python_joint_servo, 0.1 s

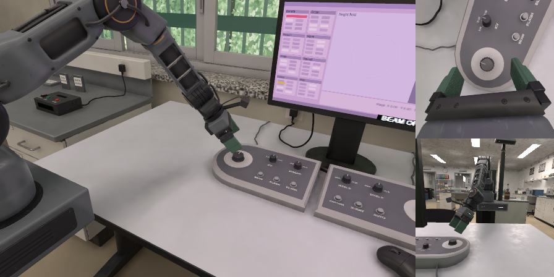R joints 12 54 85 -69 25 -69, 639 -202 117, 37 -49 -79, -87 -49 -11, 94. Torso joints 499. Camera -84 -513 505, 78 44 -45, 50 -87 2
arm.servo_j([0.213, 0.945, 1.490, -1.200, 0.445, -1.211])
arm.gripper.move(0.094)
torso.move(0.499)

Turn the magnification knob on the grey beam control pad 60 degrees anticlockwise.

arm.servo_j([0.197, 0.833, 1.571, -1.133, 0.468, -1.270])
